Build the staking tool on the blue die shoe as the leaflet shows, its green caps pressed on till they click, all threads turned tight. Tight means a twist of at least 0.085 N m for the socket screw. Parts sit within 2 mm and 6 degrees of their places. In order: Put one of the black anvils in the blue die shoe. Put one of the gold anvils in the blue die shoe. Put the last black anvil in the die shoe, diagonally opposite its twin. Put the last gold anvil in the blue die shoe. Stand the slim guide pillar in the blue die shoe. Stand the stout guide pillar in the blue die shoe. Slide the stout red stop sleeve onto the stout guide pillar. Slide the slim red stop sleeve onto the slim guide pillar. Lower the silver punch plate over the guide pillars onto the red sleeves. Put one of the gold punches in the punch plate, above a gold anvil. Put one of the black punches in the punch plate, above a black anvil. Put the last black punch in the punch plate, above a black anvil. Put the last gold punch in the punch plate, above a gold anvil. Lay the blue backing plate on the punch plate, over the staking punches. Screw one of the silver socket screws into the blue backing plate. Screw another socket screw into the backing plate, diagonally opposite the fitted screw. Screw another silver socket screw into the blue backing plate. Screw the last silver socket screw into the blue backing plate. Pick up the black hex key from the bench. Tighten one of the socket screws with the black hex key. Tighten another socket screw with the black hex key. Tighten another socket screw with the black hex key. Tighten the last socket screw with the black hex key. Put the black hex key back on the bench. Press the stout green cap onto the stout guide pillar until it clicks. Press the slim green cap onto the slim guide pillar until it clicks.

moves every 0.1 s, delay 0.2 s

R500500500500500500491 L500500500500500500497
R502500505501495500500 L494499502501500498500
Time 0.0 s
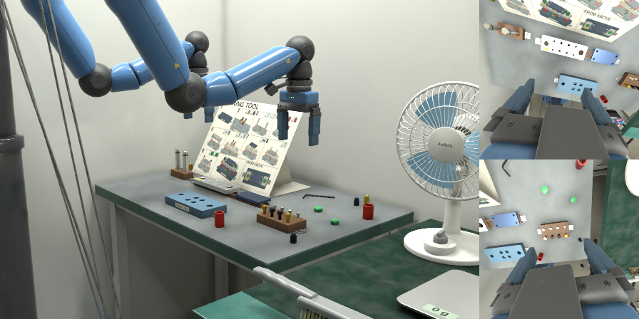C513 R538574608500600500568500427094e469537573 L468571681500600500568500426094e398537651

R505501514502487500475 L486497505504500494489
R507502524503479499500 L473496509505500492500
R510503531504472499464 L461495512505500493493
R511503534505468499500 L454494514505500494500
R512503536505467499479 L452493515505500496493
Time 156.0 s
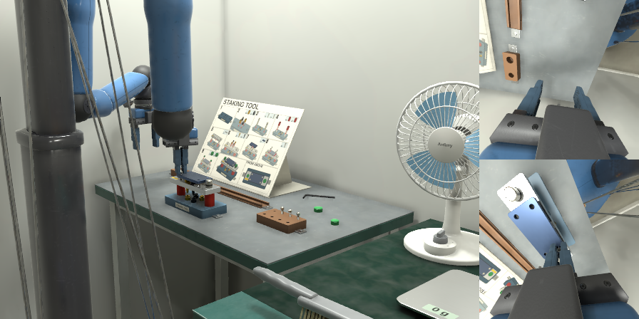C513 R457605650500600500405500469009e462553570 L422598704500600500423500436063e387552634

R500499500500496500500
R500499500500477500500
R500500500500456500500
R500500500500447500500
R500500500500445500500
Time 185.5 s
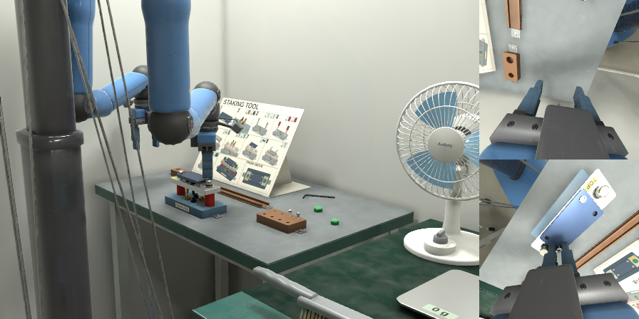C513 R477605638500600500485500599014e462553559 L422598704500600500423500436063e387552634

R500499500500445500500
R500500500500449500500
R499500499500469500500
R499500499500489500500
R500500500
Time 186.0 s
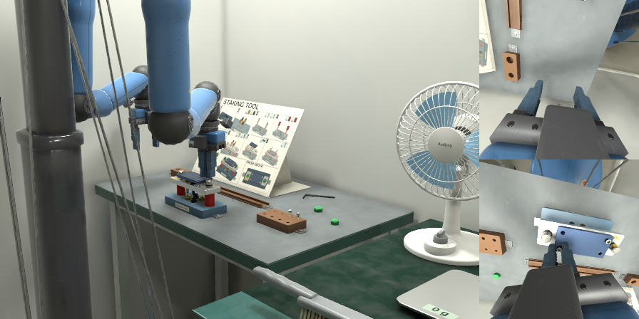C513 R477605638500600500412500548014e462553560 L422598704500600500423500436063e387552634

R500500500500500500486
hold
hold
hold
hold
hold
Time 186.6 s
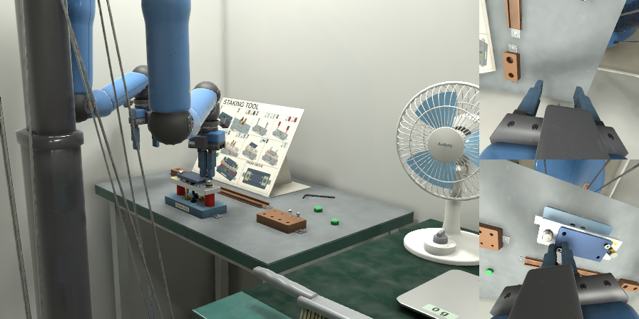C513 R477605638500600500408500539014e462553560 L422598704500600500423500436063e387552634

hold
hold
R500499500500524500500
R500500500500547500500
R500499500500554500500
R500499500500554500500
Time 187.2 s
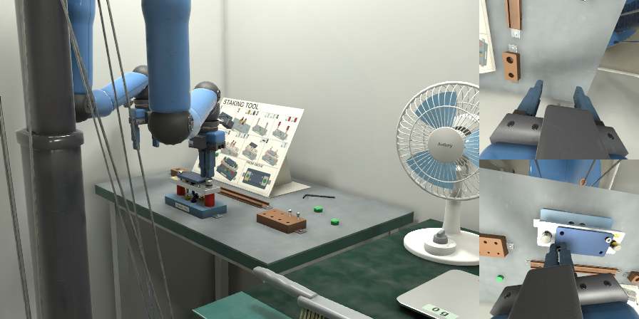C513 R477605638500600500421500561008e462553560 L422598704500600500423500436063e387552634

R500499500500555500500
R500500500500555500500
R500500500500555500500
R500500500500555500500
R500500500500555500500
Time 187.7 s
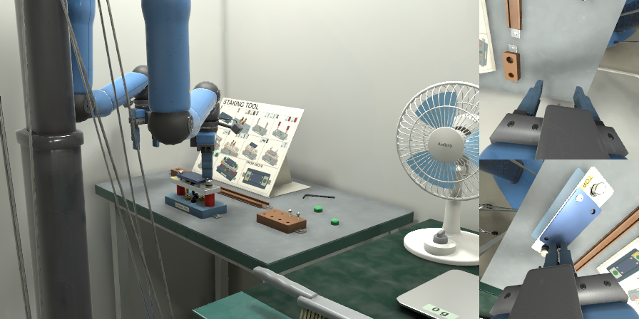C513 R477605638500600500512500599008e462553559 L422598704500600500423500436063e387552634

R500499500500554500500
R500499500500554500500
R500500500500555500500
R500500500500555500500
R500500500500555500500
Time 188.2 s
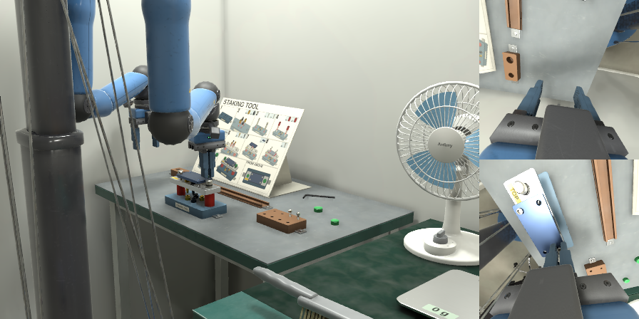C513 R477605638500600500592500539008e462553559 L422598704500600500423500436063e387552634

R500500500500555500500
R500499500500555500500
R500499500500554500500
R500500500500554500500
R500500500500555500500
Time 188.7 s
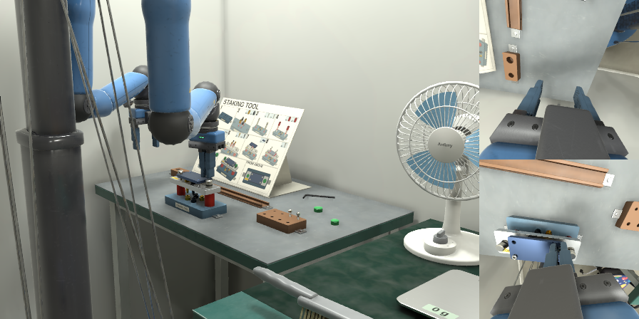C513 R477605638500600500580500440008e462553560 L422598704500600500423500436063e387552634

R500500500500555500500
R500500500500555500500
R500499500500555500500
R500499500500555500500
R500500500500555500500
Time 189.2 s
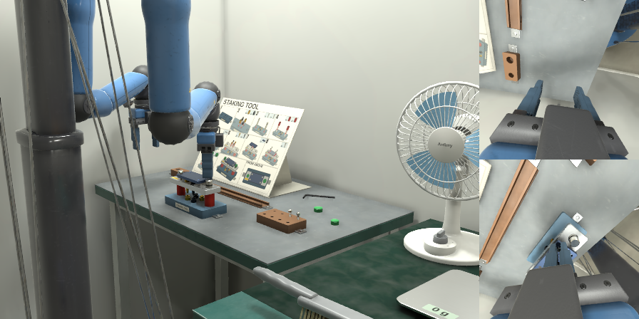C513 R477605638500600500488500401008e462553560 L422598704500600500423500436063e387552634

R500500500500554500500
R500500500500554500500
R500500500500555500500
R500499500500551500510
R500499500500532500506
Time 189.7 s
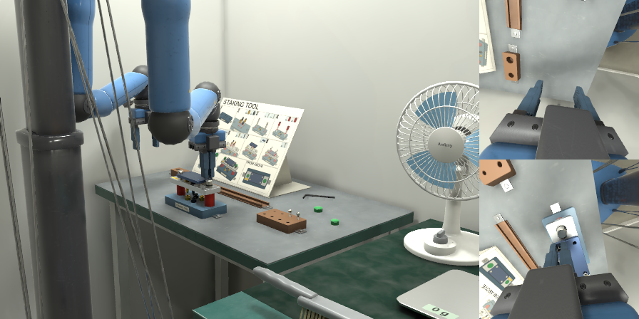C513 R477605638499600500408499461008e462553560 L422598704500600500423500436063e387552634

hold
hold
R500499500500500500500
hold
R500500500500496500500
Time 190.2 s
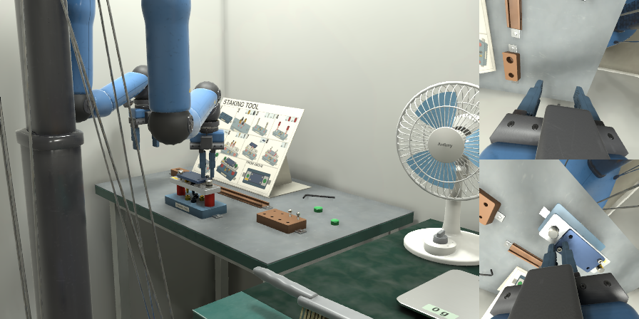C513 R477605638499600500400499498014e462553560 L422598704500600500423500436063e387552634

R500500500500477500500
R500500500500456500500
R500500500500447500500
R500500500500445500500
R500500500500445500500
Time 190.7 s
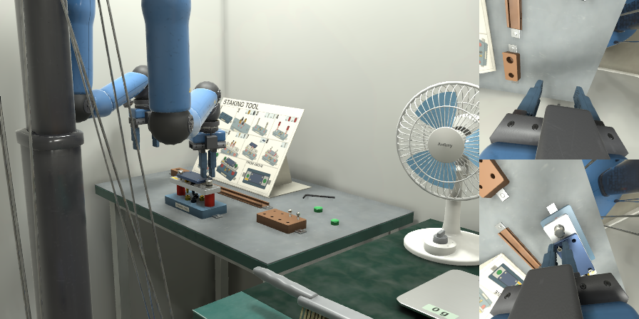C513 R477605638499600500411499455014e462553560 L422598704500600500423500436063e387552634

R500500499500445500500
R500500499500445500500
R499500500500445500500
R499500500500446500500
R500500500500446500500
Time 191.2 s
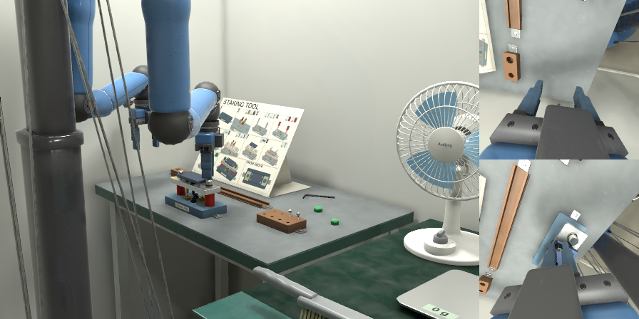C513 R477605638500600500494500400014e462553560 L422598704500600500423500436063e387552634

R500499500500445500500
R500499500500445500500
R500500500500445500500
R500500500500445500500
R500500500500445500500
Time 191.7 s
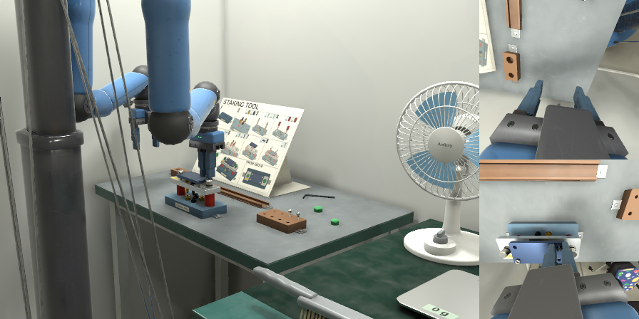C513 R477605638500600500583500445014e462553560 L422598704500600500423500436063e387552634

R500500500500445500500
R500500500500446500500
R500500500500446500500
R500500500500445500500
R500499500500445500500
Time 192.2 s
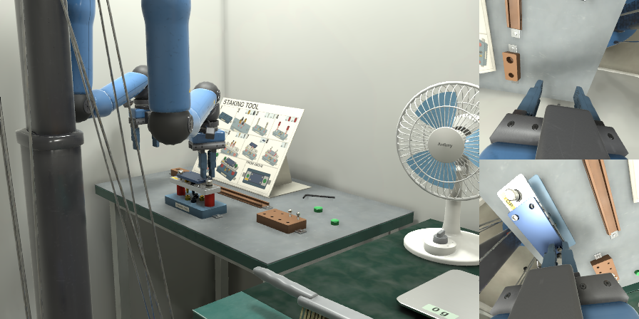C513 R477605638500600500590500544014e462553559 L422598704500600500423500436063e387552634

R500499500500445500500
R500500500500445500500
R500500500500446500500
R500500500500446500500
R500500500500445500500
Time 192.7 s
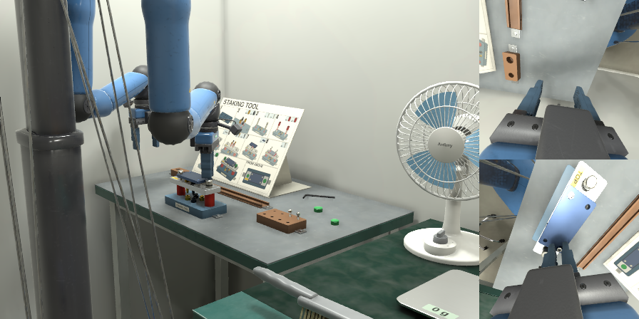C513 R477605638500600500506500600014e462553560 L422598704500600500423500436063e387552634

R500500500501445500500
R500499500501445500500
R500499499500449500500
R500500500500468500500
R500500500500489500500
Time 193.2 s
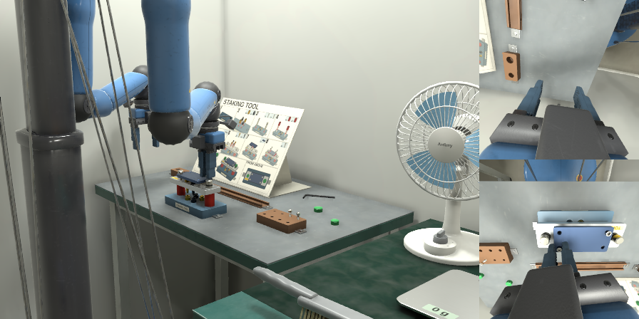C513 R477605638499600500417499556014e462553559 L422598704500600500423500436063e387552634

hold
R500500500500501500486
hold
R500500500500500500500
hold
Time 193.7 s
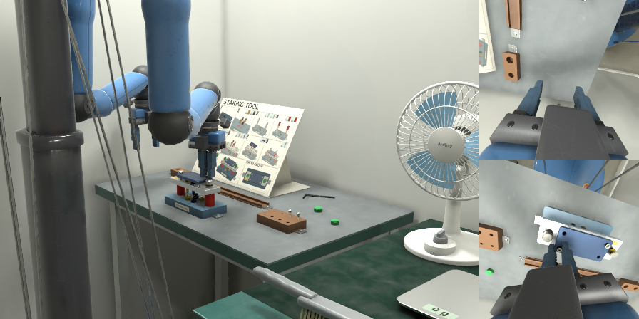C513 R477605638499600500408500540014e462553560 L422598704500600500423500436063e387552634

hold
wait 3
R500500500500523500500
R500500500500547500500
R500500500500554500500
R500500500500554500500
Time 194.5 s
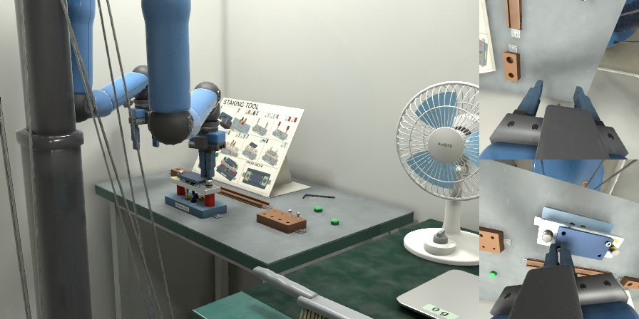C513 R477605638499600500415500552009e462553560 L422598704500600500423500436063e387552634

R500500500500555500500
R500500500500555500500
R500500500500555500500
R500500500500555500500
R500500500500555500500
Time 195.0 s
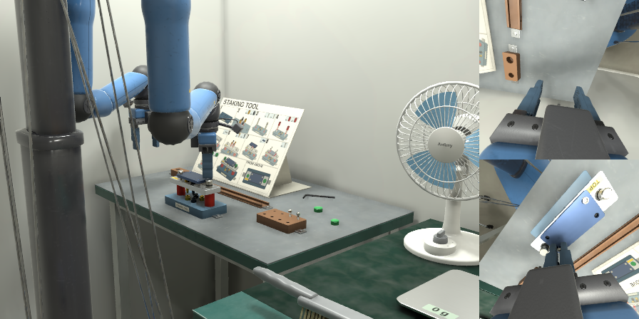C513 R477605638500600500502500600009e462553559 L422598704500600500423500436063e387552634

R500500500500554500500
R500500500500554500500
R500500500500555500500
R500500500500555500500
R500500500500555500500
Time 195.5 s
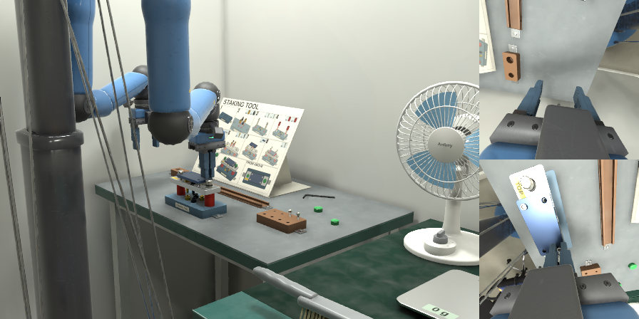C513 R477605638500600500587500549009e462553559 L422598704500600500423500436063e387552634

R500500500500555500500
R500500500500555500500
R500500500500555500500
R500500500500554500500
R500500500500554500500
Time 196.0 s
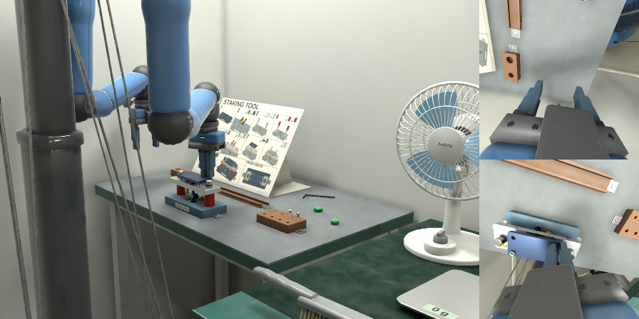C513 R477605638500600500585500448009e462553559 L422598704500600500423500436063e387552634

R500500500500555500500
R500500500500555500500
R500500500500555500500
R500500500500555500500
R500500500500554500500
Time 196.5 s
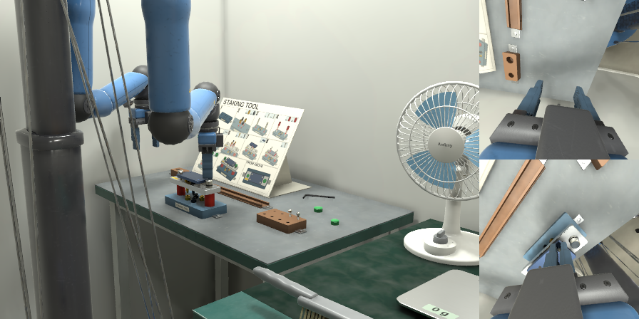C513 R477605638500600500498500400009e462553560 L422598704500600500423500436063e387552634

R500500500500554500500
R500500500500555500500
R500500500500555500500
R500500500500551500510
R500499500500532500505
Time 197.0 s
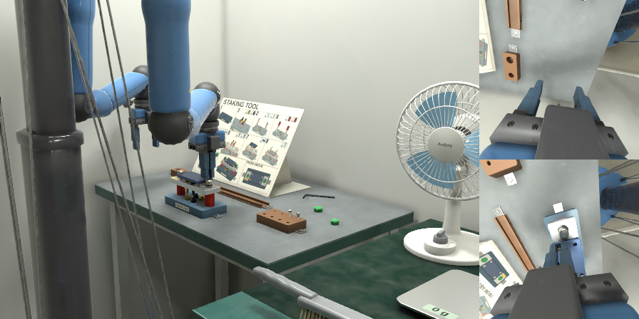C513 R477605638500600500413500451009e462553560 L422598704500600500423500436063e387552634

hold
hold
R500499500500500500500
hold
R500500500500496500500
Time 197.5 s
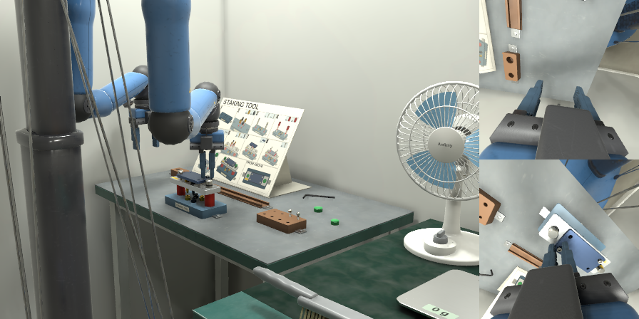C513 R477605638500600500400500499014e462553560 L422598704500600500423500436063e387552634

R500500500500477500500
R500500500500456500500
R500500499500447500500
R500500499500445500500
R500500500500445500500
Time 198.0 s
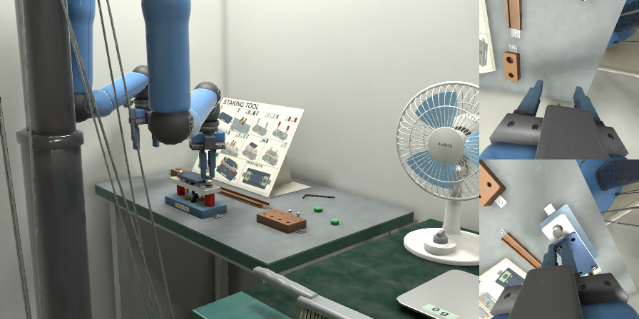C513 R477605638500600500406500465014e462553560 L422598704500600500423500436063e387552634

R500500500500445500500
R500500500500445500500
R500500500500445500500
R500500500500446500500
R500499500500446500500
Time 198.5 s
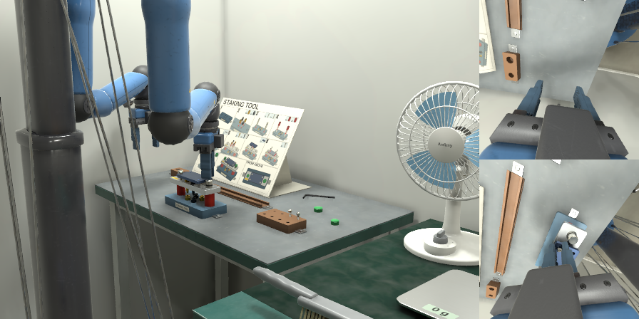C513 R477605638500600500484500401014e462553560 L422598704500600500423500436063e387552634

R500499500500445500500
R500500500500445500500
R500500500500445500500
R500500500500445500500
R500500500500446500500
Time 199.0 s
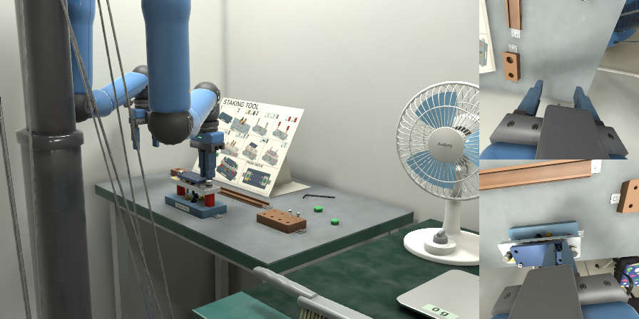C513 R477605638500600500577500437014e462553559 L422598704500600500423500436063e387552634

R500500500500446500500
R500500500500445499500
R500500500500445499500
R499499500500445500500
R500499500500445500500
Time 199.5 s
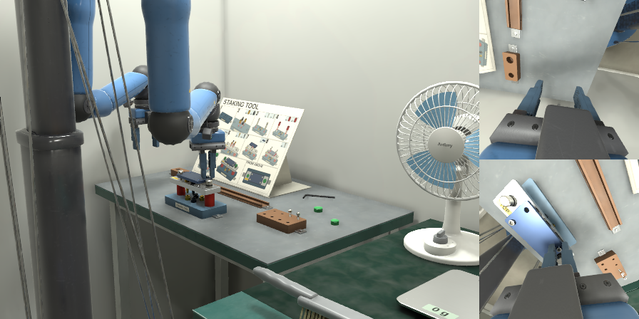C513 R477605638500600501594500535014e462553559 L422598704500600500423500436063e387552634

R500500500500445500500
R500500500500445500500
R500500500500445500500
R500500500500446500500
R500500500500446500500
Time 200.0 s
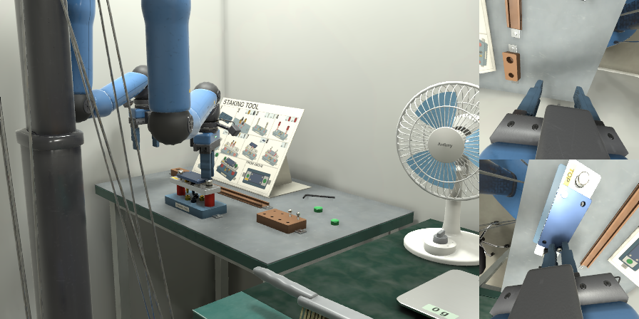C513 R477605638500600500516500599014e462553559 L422598704500600500423500436063e387552634

R500499500500445500500
R500499500500445500500
R500500500500449500500
R500500499500468500500
hold
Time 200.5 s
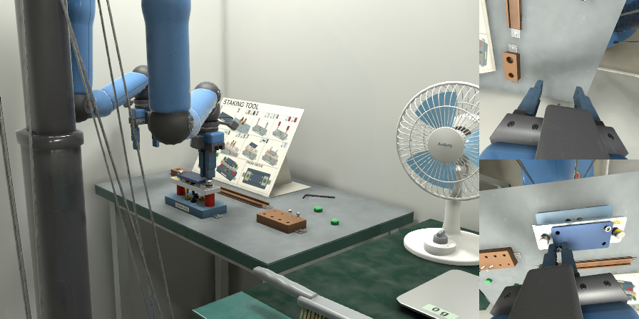C513 R477605638499600500423500564014e462553560 L422598704500600500423500436063e387552634

hold
R500500500500500500486
hold
hold
hold
hold
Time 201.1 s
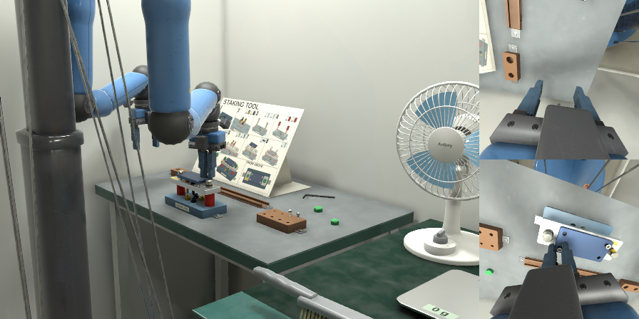C513 R477605638499600500408500539013e462553560 L422598704500600500423500436063e387552634

hold
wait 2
R500500500500524500500
R500500500500547500500
R500500500500554500500
R500500500500554500500
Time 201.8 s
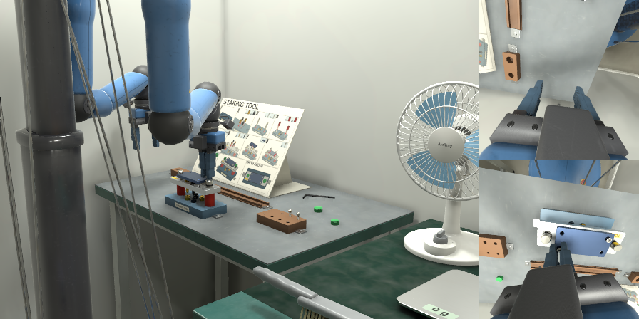C513 R477605638499600500421500561009e462553560 L422598704500600500423500436063e387552634

R500500500500554500500
R500500500500555500500
R500500500500555500500
R500500500500555500500
R500500500500555500500
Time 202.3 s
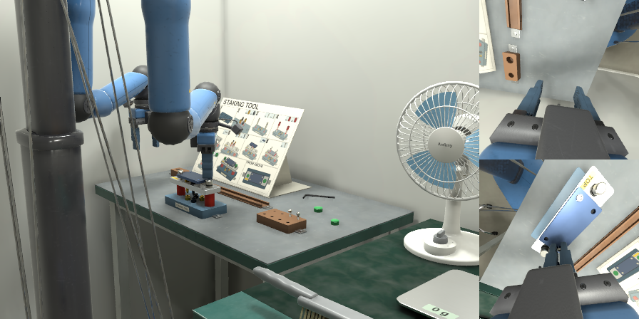C513 R477605638500600500513500599009e462553559 L422598704500600500423500436063e387552634

R500500500500554500500
R500500500500554500500
R500500500500555500500
R500500500500555500500
R500500500500555500500
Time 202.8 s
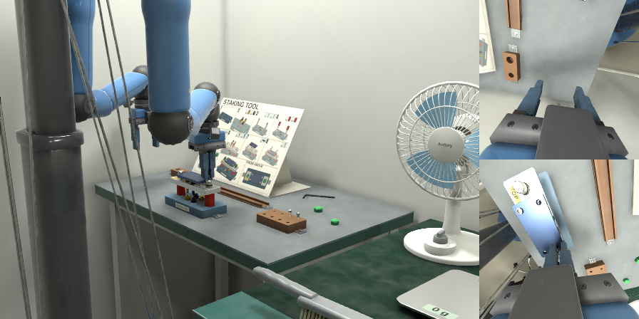C513 R477605638500600501587500549009e462553559 L422598704500600500423500436063e387552634

R500500500500555500500
R500500500500555500500
R500500500500555500500
R500500500500554500500
R500500500500554500500
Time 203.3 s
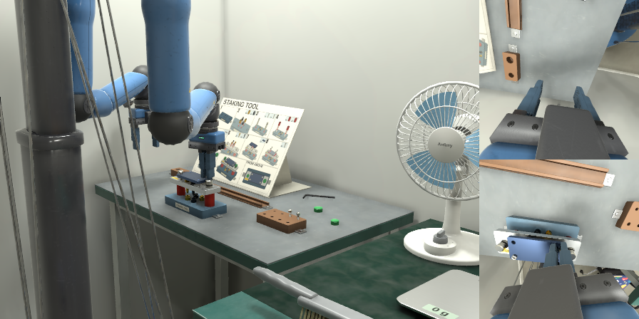C513 R477605638500600500580500439009e462553559 L422598704500600500423500436063e387552634

R500500500500555500500
R500500500500555500500
R500500500500555500500
R500500500500555500500
R500500500500554500500
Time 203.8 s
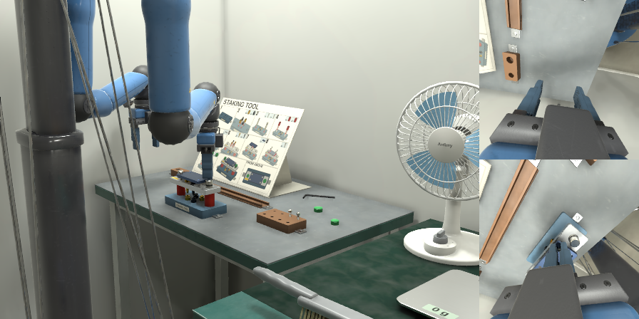C513 R477605638500600500488500401009e462553560 L422598704500600500423500436063e387552634

R500500500500554500500
R500500500500555500500
R500500500500555500500
R500500500500551500510
R500500500500532500505
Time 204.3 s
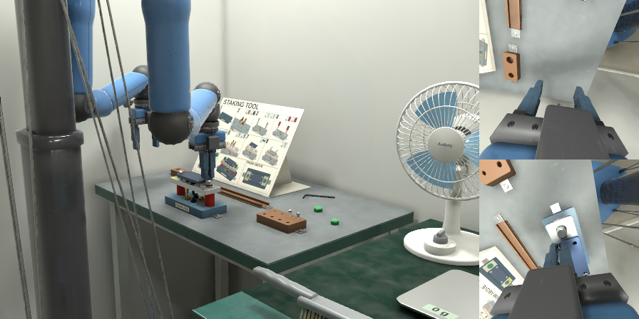C513 R477605638500600500408499461009e462553560 L422598704500600500423500436063e387552634

R500500500500511500500
hold
hold
hold
hold
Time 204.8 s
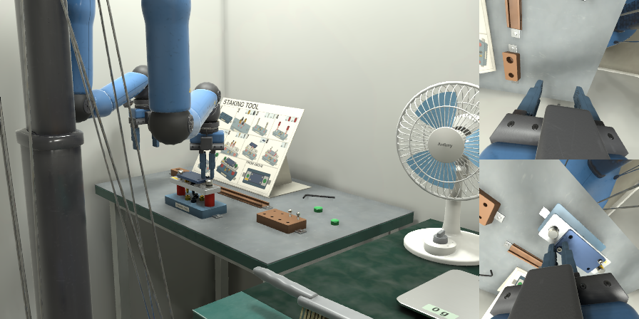C513 R477605638499600500400499499014e462553560 L422598704500600500423500436063e387552634

hold
R500489500
R501479499500498500503
R508479495500484500500
R516485491500469500505
R521495488500459500500
R524502486500453500506
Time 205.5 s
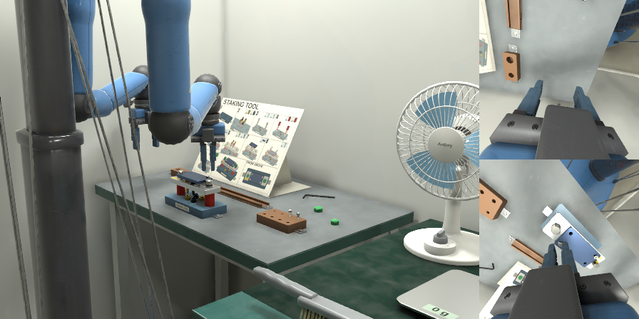C513 R478599637500600500401500488014e462553560 L422598704500600500423500436063e387552634

R526505486500450500500
R526505486500449499500
R525505486500450499500
R524505486500451500500
R524505487500452500500
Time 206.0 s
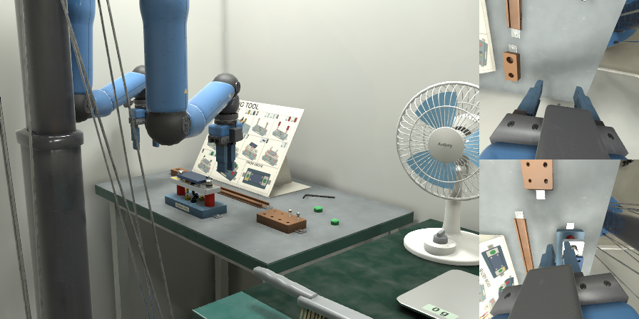C513 R492599630500600500446500416021e460553557 L422598704500600500423500436063e387552634

R525505487500452499500
R525505487500452499500
R525505486500451499500
R525505486500450500500
R525505486499449500500
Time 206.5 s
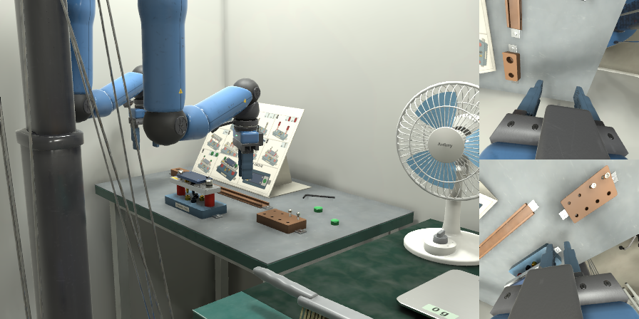C513 R504602623500600500525500403021e459553558 L422598704500600500423500436063e387552634

R526505486500449499500
R526505486500450499500
R525504486500450499500
R525505486499449500500
R525506486499450500500
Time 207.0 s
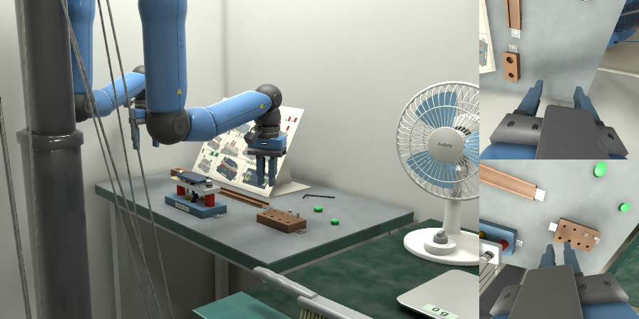C513 R518605615499600500594501465021e461553561 L422598704500600500423500436063e387552634

R524510487500453499500
R520515489500460499500
R512520493500476499500
R504521497
R500514500500499500500
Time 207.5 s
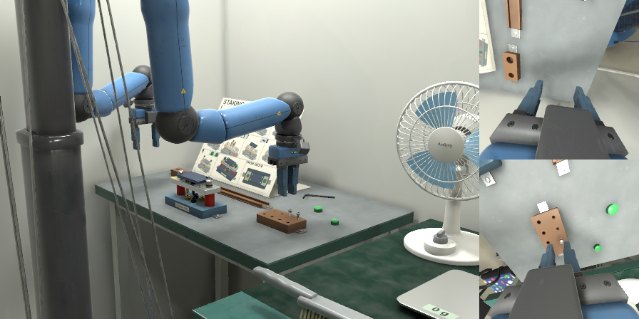C513 R532610607500600500581500558021e465553564 L422598704500600500423500436063e387552634

hold
hold
hold
hold
R500504499
R499508499
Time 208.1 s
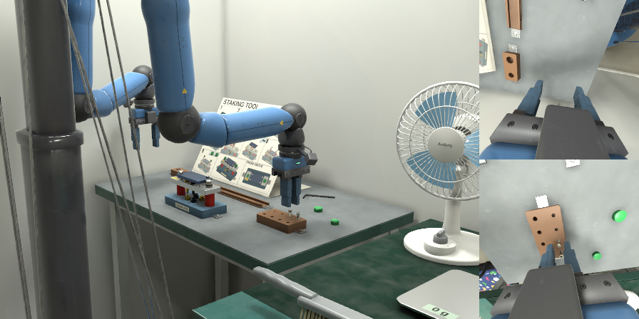C513 R533616606500600500577500564021e466553564 L422598704500600500423500436063e387552634

R499510499
R500509500
R500506500
hold
hold
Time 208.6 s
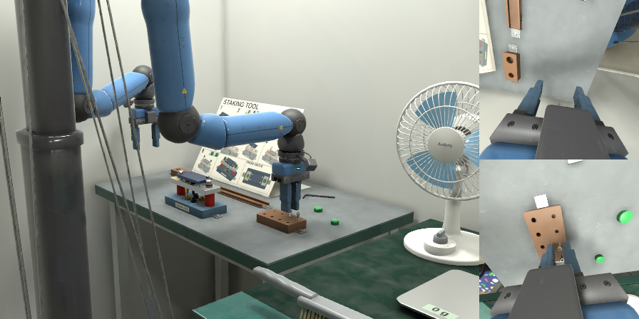C513 R533620606500600500577500564021e466553564 L422598704500600500423500436063e387552634

R500499500500499500479
hold
hold
hold
hold
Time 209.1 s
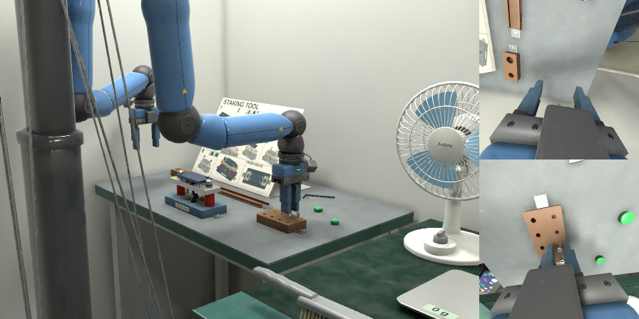C513 R533621606500600500576500565021e466553564 L422598704500600500423500436063e387552634

hold
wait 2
R500493500
R500485500
R498476500
R494471502500497500500
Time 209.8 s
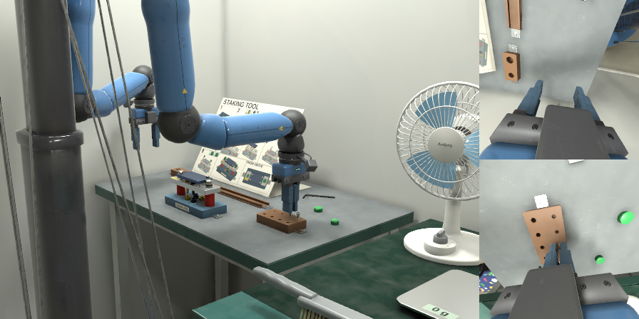C513 R533619606500600500576500565009e466553564 L422598704500600500423500436063e387552634

R481475508500485500500
R467481514500471500500
R459484517500465500500
R457486518500464501500
R457487518500464501500
